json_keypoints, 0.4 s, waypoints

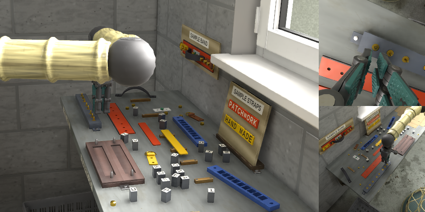R 596 -28 63, -1 0 -100, 4 100 0, 13. Camera 88 -1552 612, 41 86 -32, 91 -42 4
{"arm": {"points": [597.0, -28.7, 182.8, 595.2, -44.9, 62.8, 596.6, -11.9, 62.9]}}

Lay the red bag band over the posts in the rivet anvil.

{"arm": {"points": [612.2, -19.3, 185.3, 615.1, -35.2, 65.3, 606.7, -3.3, 65.4]}}
